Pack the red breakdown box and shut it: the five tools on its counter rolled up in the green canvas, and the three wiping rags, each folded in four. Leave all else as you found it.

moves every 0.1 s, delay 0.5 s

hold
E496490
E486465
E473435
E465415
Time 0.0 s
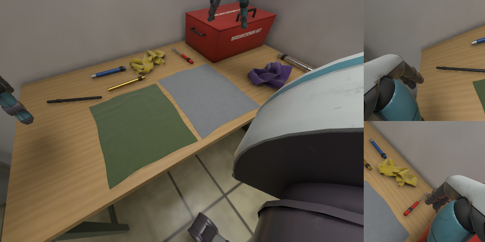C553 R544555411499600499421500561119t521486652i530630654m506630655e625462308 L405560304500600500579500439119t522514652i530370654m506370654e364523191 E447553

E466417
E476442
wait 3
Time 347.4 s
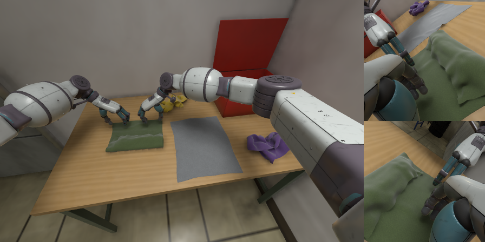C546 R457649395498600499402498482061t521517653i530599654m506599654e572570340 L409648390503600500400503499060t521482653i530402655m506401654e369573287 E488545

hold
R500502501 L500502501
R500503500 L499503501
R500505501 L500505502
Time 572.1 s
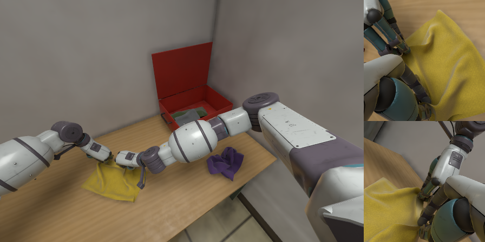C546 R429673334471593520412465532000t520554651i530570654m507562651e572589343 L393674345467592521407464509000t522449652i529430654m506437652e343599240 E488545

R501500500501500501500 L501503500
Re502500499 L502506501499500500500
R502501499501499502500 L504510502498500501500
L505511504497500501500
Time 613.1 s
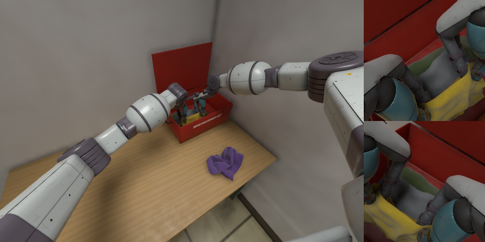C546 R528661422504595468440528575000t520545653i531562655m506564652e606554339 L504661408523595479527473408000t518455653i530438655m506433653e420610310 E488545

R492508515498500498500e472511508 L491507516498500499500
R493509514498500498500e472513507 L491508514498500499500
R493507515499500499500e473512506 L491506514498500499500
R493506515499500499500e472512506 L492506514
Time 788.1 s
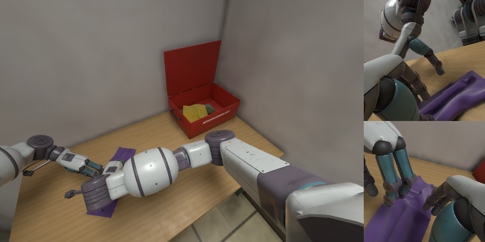C546 R421674315486599503498497600088t521504653i530612655m506612654e538620327 L394671322537593495409538515025t522465653i530419654m506419654e335578238 E488545

Li500498501
Li500498501m500499500
hold
hold
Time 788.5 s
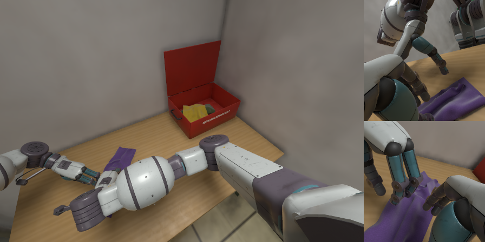C546 R419674305486599503498497600088t521504653i530612655m506612654e533623324 L395671314537593495408537515023t521464653i530420655m506420654e333576231 E488545

R500501500 L502501496
R500502502501500500500i500501500m500501500 L504502491500500499500t500499500i500501500m500501500
R500503503 L507503486500500498500
R501504503502500500500 L508504483499500497500i500502500
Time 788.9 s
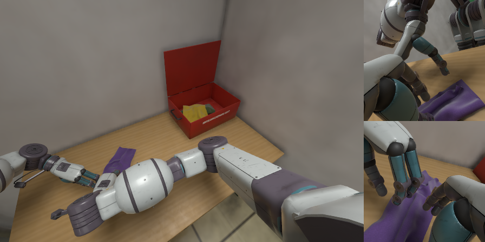C546 R419674303486599503498497600088t521504653i530612655m506612654e532624323 L395671312537593495409538515024t521464653i530420655m506420654e333575230 E488545

R501505503503501500500 L510506482499500497500t500499500m500501500
R501507503503501500500 L510507482499500497500
R500507503503501500500 L509508482500500497500e499499493
R501508502504500500500 L509509483500500497500e499499494
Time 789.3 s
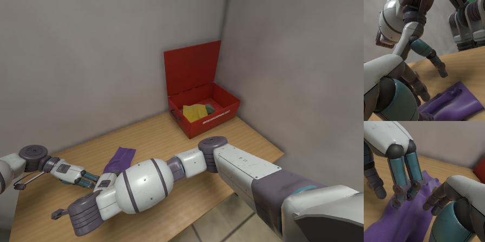C546 R419675304486599503498496600088t521504653i530612655m506612654e532624323 L396671310538592495409538515023t521464653i530420655m506420654e333575229 E488545

R501507501504500501500 L509509486
R501508500503500501500 L509509488499500498500
R501507500503501500500 L508508491
R501507500503501500500 L508509493
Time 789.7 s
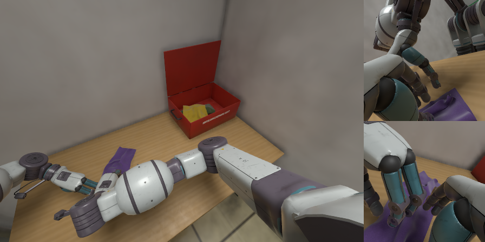C546 R419677305487599507498493600089t521504653i530613655m506613654e532624322 L400674302542591493410542514021t522463653i530422655m506421654e333576225 E488545

R501507500503500500500e498499500 L507510495
R501508501502500500500e499499500 L505511496500500499500
R500508501e499500499 L503510498
R500508500 L501508499
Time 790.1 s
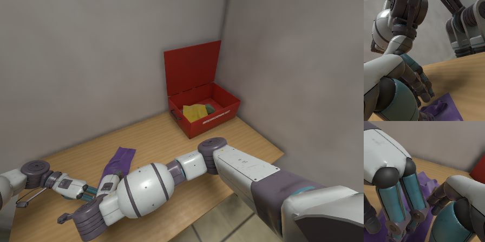C546 R419680306486598512499488599089t521504653i530613655m506613654e532625322 L404677297544589493412545514020t522463653i530422655m506421654e332576223 E488545

R500506500 L500506500
R500504499 L500504500
Rt501499500
R500503500t501498500 L500502500
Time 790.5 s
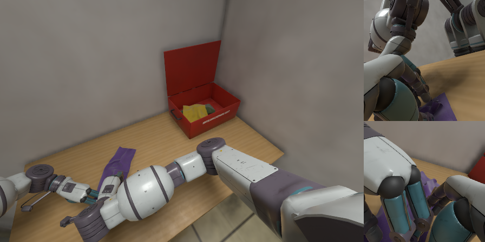C546 R420683306486598515499485599089t521504653i530613655m506613654e531625321 L407681295545589493412546514020t522463653i530422655m506421654e333578223 E488545

hold
Rt501497500
R500503500
Rt501497500 Lt500502500
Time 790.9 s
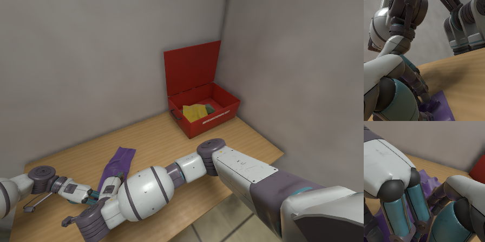C546 R419685306486598515499485599088t521504653i530613655m506613654e531626321 L407683295545589493412546514019t521462653i530422655m506421654e333579224 E488545

Lt500503500
hold
Rt501496500 L498501500t500503501
L496501500
L494501501
L493501501t500504501
L492501501t500505501
L492501500
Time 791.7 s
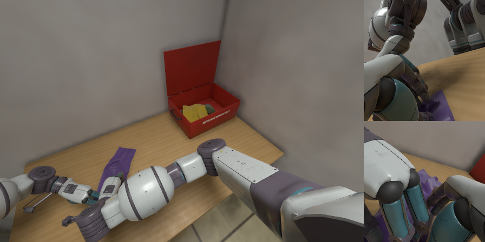C546 R419685306486598514499486599088t521504653i530613655m506613654e531626321 L406683295545589493412546514019t521461653i530422655m506421654e333579224 E488545

L492501501t499506501
L492501501
L492501501t499507502
L492501500
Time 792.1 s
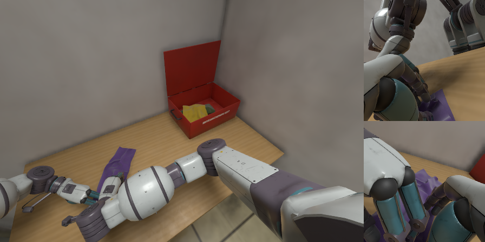C546 R419685306486598514499486599089t522503653i530613655m506613654e531626321 L405683295545589493412546514018t522460653i530422655m506421654e333579224 E488545

L492501500
Rt499497499 L491501501t500507501
L491502501t500508501
L491502501
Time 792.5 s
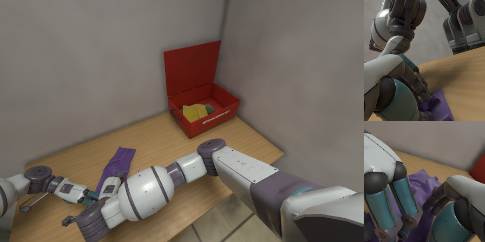C546 R419684306486598514499486599090t522503653i530613655m506613654e531626321 L402683295545589493412546514018t521460653i530422655m506421654e333579224 E488545

Rt499498500 L492502500
L492502500t500508501
L493502500
Lt500508501
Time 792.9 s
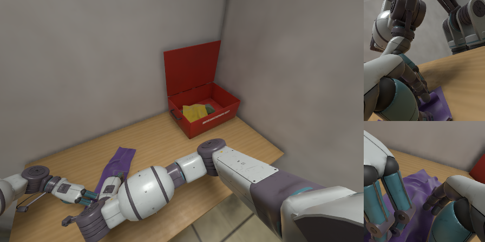C546 R419685306486598514499486599090t522502653i530613655m506613654e531626321 L399683295545589493412546514019t521461653i530422655m506421654e333579223 E488545

hold
Rt498499500
hold
hold
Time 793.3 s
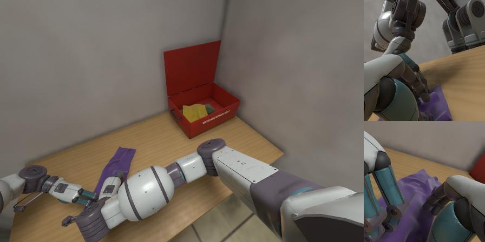C546 R419685306486598514500486599090t522502653i530613655m506613654e531626321 L397683296545589493412546514019t521462653i530422655m506421654e333579223 E488545

R500500500 L498500500
R500498500 L498497500t501507502
R500493500 L498493500
R500489501 L499489501e498492499
R502484509t501501500 L498485510500500501500t500498500e498492504
R504483519499500500500e507487513 L497482521t500494499
R505485527e512485514 L496483529500500502500
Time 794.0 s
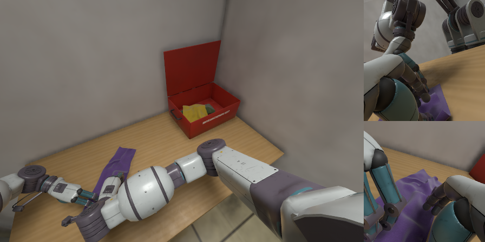C546 R419684306486598514500486599090t522502653i530613655m506613654e531626321 L396683296545589493412546514021t521463653i530422655m506421654e333579223 E488545

R504488530e513485513 L496486533500500502500t500496499
R505492530498500500500e515488511 L495490534500500502500
R505494529e515490511 L495492533500500502500
R505493531499500500500e515489511 L496492534501500502500
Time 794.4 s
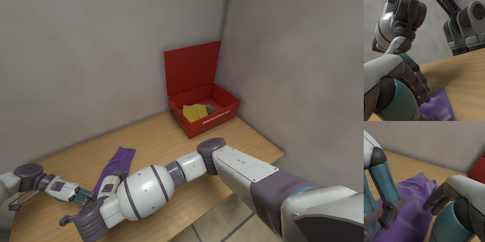C546 R420680307486598515499485599091t520502653i530613655m506613654e532625322 L395679297545589493412545514026t522469655i530422655m506421654e332576223 E488545

R505495532e514489510 L497494534
R505497533499500500500e514489509 L498497534500500501500
R505499534e513489509 L499499535
R504500534 L501500535
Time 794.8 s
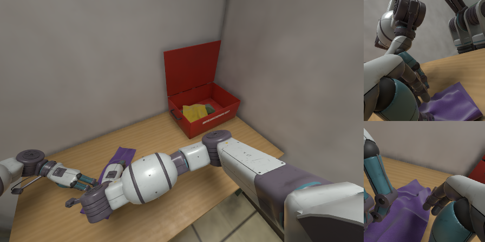C546 R422675318486598513499487599090t521503653i530613655m506613654e536619327 L393673309543590493411543514021t522463654i530422655m506421654e333577230 E488545

R504501534 L503500535
R504500535e510491506 L504500534
R503500535e509489507 L505501534
R503502535501500500500e508490506 L507503534
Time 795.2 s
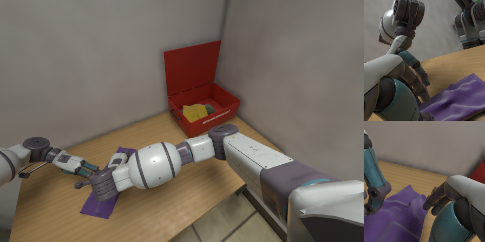C546 R424673331486598512499488599090t521503653i530613655m506613654e542615331 L392670323541591494410542514020t522463654i530422655m506421654e336579239 E488545

R503503534e507493505 L508503534
R502503534e506494504 L509503534
R502503534501500501500e505494504 L509504533501500500500
R502504528 L509504528500500499500
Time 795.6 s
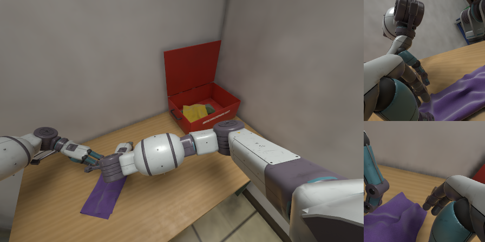C546 R425673344486598511499488599090t521503653i530613655m506613654e546611334 L393670337541591493410542514020t522463654i530422655m506421654e341583251 E488545

R502503521501500500500 L506504520
R501502511501500500500 L503502511
hold
L500500500
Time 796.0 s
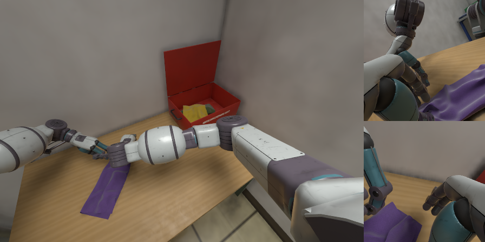C546 R426674359487598512499488599090t521503653i530613655m506613654e549608336 L396671350541591493410542514020t522463654i530422655m506421654e347586263 E488545

hold
hold
hold
R499501503 L504501502
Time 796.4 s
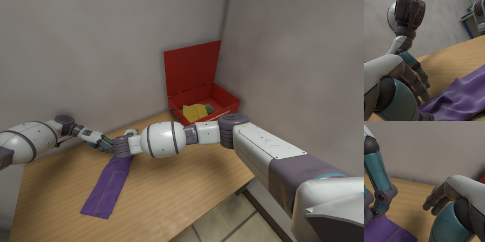C546 R427675367487598513499487599090t521503653i530613655m506613654e549606336 L398673359542590493411543514020t522463654i530422655m506421654e353589271 E488545

R498502505 L507502504t499499500
R497503508 L512503506e505501507
R497505510 L514505508500500499500i500501500m500501501e507502509
R496506511 L516506509e508504510
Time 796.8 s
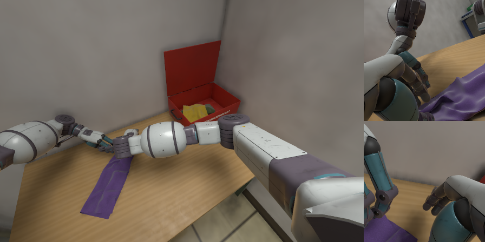C546 R427675368486598513499486599090t521503653i530613655m506613654e550607337 L398673359542591493411542514020t522463654i530422655m506421654e354589272 E488545

R497507510 L516508508500500499500t500499500m500501500e509506509
R497508508 L515508507
R498507508501500500500 L514508506500500499500t500499500i500501500m500501500
R499509505 L513510503500500499500m500501500
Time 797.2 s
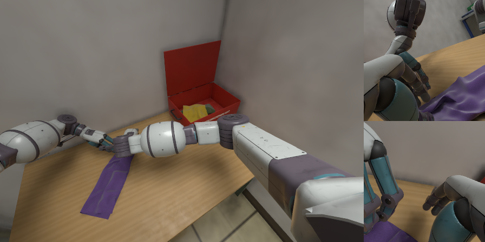C546 R426676369486598513499487599090t521503653i530613655m506613654e549607337 L401673361542591493411542514020t521462654i530422655m506421654e355590273 E488545

R500509504502500500500 L510510501500500498500
R500509503e498501499 L507509501e507513499
R500508501 L505509500e507513498
R500506501 L502509499
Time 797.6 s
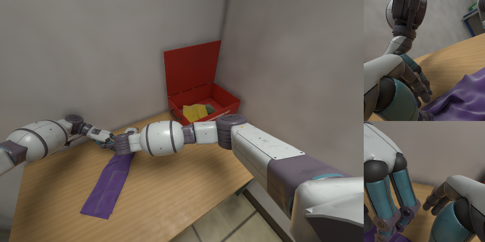C546 R425679373486598513499487599090t521503653i530613655m506613654e547607336 L407676364543590493411544514018t521461654i530423655m506423655e358592277 E488545

R500505500 L500507500
R500505500 L500507500
R500504500 L501505500
hold
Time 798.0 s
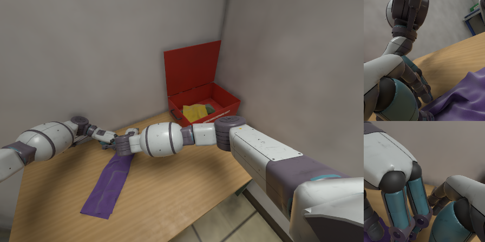C546 R425682375487598515499485599090t521503653i530613655m506613654e546608336 L412679365545589493412546514017t521461654i530424655m506423655e361596278 E488545

R500503500
hold
hold
hold
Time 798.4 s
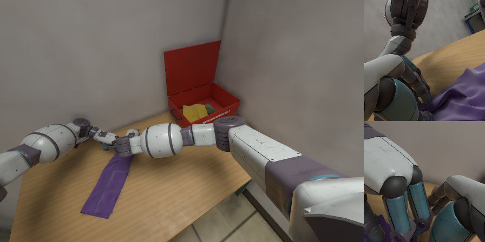C546 R425684376486598515499485599089t521503653i530613655m506613654e546609336 L412683365545589493412546514017t521461654i530424655m506423655e363599279 E488545

hold
L499500501
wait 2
L500500501
Lt500500499
hold
L499500501
L497500501
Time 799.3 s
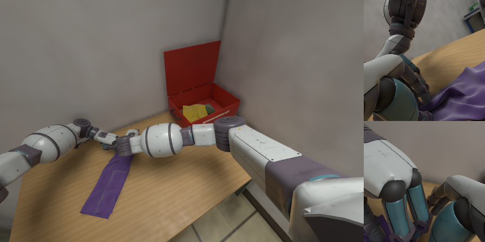C546 R425685376486598514499486599089t521503653i530613655m506613654e546609336 L412683365545589493412546514016t521460653i530424655m506423655e364599279 E488545

L496500501t500500501
L494500502
Rt501499501 L493500502
L492500502
L493501501
L493501502
L493500502
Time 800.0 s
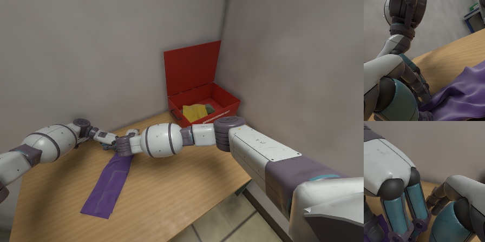C546 R425685376486598514499486599089t521503653i530613655m506613654e546609336 L411683365545589493412546514016t521460653i530424655m506423655e364599279 E488545

L492500502t500501500
Rt501498499 L492500502
L493501502
L493501502t500503500
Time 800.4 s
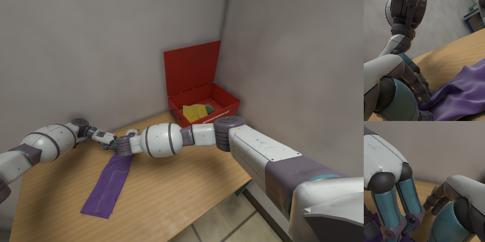C546 R425684376486598514499486599089t521503654i530613655m506613654e546609336 L408683366545589493412546514016t521460653i530424655m506423655e364599280 E488545

L493501502
R500503500 L494500502t500501500
L495500501
hold
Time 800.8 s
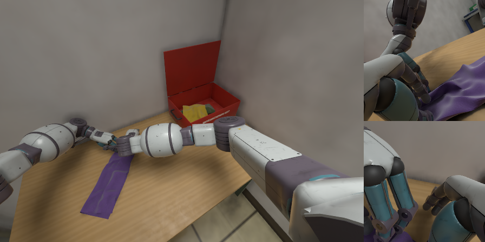C546 R425684376486598514499486599089t521503654i530613655m506613654e546609336 L405683367545589493412546514014t522459653i530424655m506423655e365599281 E488545

hold
hold
hold
L499500501
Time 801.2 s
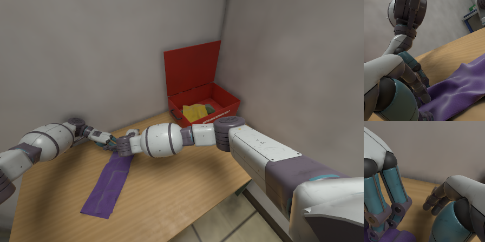C546 R425685376486598514499486599090t521503653i530613655m506613654e546609335 L403683367545589493412546514017t521461653i530424655m506423655e366599282 E488545

L502498500
L508493498
L515492496e489493492
L520495496
L519502497
L514508498
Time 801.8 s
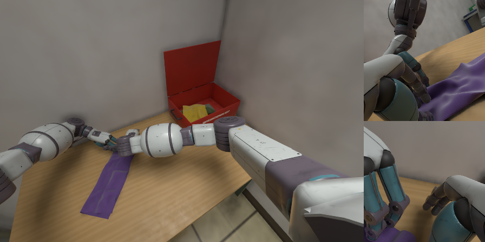C546 R425685376486598514499486599090t521503653i530613655m506613654e546609336 L402683367545589493412546514017t521461653i530424655m506423655e366599282 E488545

L507509499
hold
hold
hold
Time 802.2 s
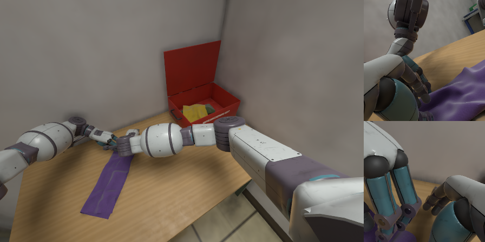C546 R425685376486598514499486599090t521503653i530613655m506613654e546609336 L407681366545589493412545514017t521461653i530424655m506423655e363597280 E488545

hold
hold
L495501501
L491501502
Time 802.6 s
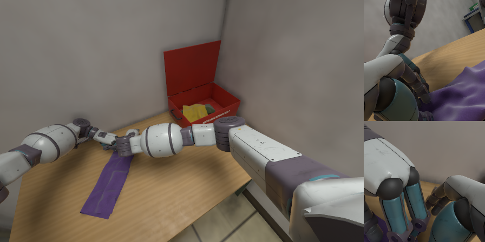C546 R425685376486598514499486599090t521503653i530613655m506613654e546609335 L411683365545589493412545514017t521461653i530424655m506423655e364599279 E488545

L488500503
L488500503
Rt500500501 L488500503
L488501502
L488500503
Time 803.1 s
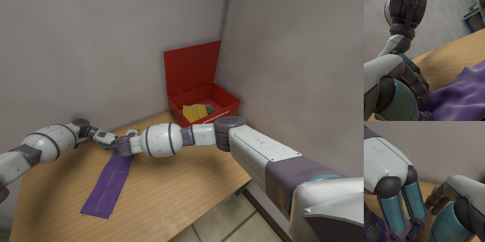C546 R425685376486598514499486599090t522503653i530613655m506613654e546609335 L410683365545589493412546514017t521461653i530424655m506423655e364599279 E488545

Rt500499500 L489501502
L494500502
hold
L500500501
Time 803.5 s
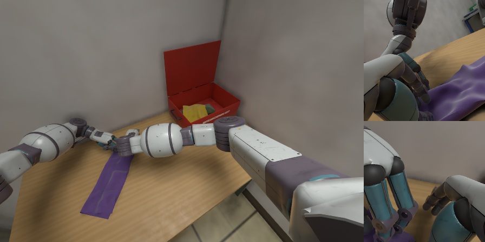C546 R425684376486598514499486599089t521503654i530613655m506613654e546609336 L405683367545589493412546514017t521461653i530424655m506423655e365599280 E488545

hold
Rt501499499
R500501500 L499498500
R500496500 L499493500
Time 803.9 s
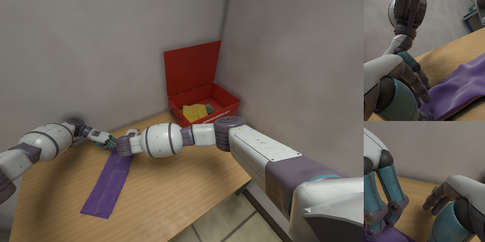C546 R425684376486598514499486599089t521503654i530613655m506613654e546609336 L402683367545589493412546514017t521461653i530424655m506423655e366599282 E488545

R500488499 L499486499500499500500t500501500i500499500m500499500e488489493
R500479496 L499478498500497501500
R501477490500500500500t500501500e504490505 L497476493500493502500t500503500i500497500m500497500
R501481482499500500500e504492504 L494479488499488504500t500504500i500495500m500496500
R501486477498499500500t499502500i500502499 L492485483498484505500t500503500i500497500m500497500
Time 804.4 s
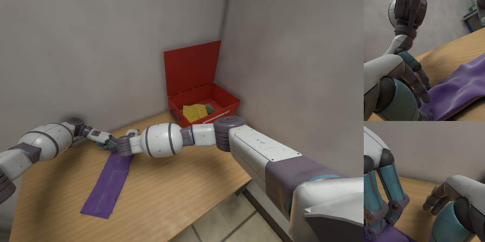C546 R425684375486598514499486599089t522503653i530613655m506613654e546609335 L402683367545589493412546514017t521461653i530424655m506423655e366599282 E488545

R501491475i500499499m500499500 L492489482498482505500t500505500i500495500m500495500
R501493476498499500500 L493491483498482505500t500502500i500498500m500498500
R501494476498499500500i500498500 L493492483498482504500t500505500i500495500m500495500
R501496477498499499500m500499500e500500500 L494495483498482504500t500502500i500498500m500498500e478483462
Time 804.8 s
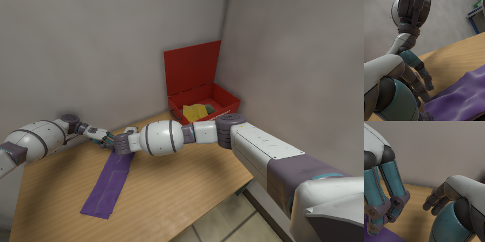C546 R425677373486598515499485599090t522503653i530613655m506613654e547607337 L401674366543590496410543509021t521463653i530422655m506421655e359594276 E488545

R500497477498499499500e498500500 L494498483497482504500t500505500i500496500m500495500
R499498477498499499500e498501499 L495498484497483505500t500502500i500499500m500499500
R499499477497499500500e498504497 L495500483496483504500t500505500i500496500m500496500
R499500478t500501500m500499500e497504497 L496500483497482504500t500502500i500498500m500498500
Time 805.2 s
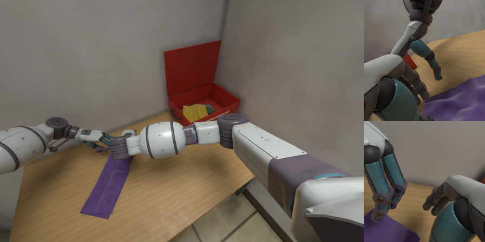C546 R425672363485598512498487599088t521504653i530612654m506612654e549606337 L398670360535593502408535486029t521467653i530417655m506417655e346587259 E488545

R499499478498500500500e496504498 L497501483496482504500t501505500i500495500m500495500
R498500478498499499500 L498500483496483504500t501502500i500498500m500498500
R497499478498499499500 L498500484496483504500t500505500i500496500m500496500
R497499479498499499500i500499500 L498500483496483503500t500502500i500498500m500499500
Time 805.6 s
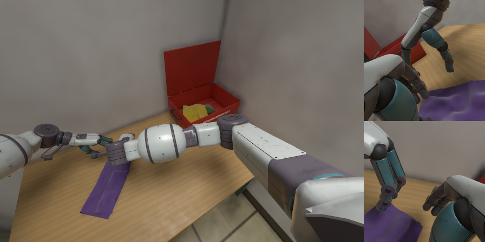C546 R425671354486599510497489599087t521504653i530611654m506612654e549607337 L396668353528596506412528462037t521471653i530413655m506413655e338580246 E488545

R497499479498499499500 L500500484495483503500t500505500i500495500m500495500
R497500479498499499500e494503497 L500501483494483503500t500502500i500498500m500498500
R497500479498499500500e493502497 L500499484495483502500t500505500i500496500m500495500
R497500480498499500500e493503497 L500500483495483502500t500502500i500499500m500499500
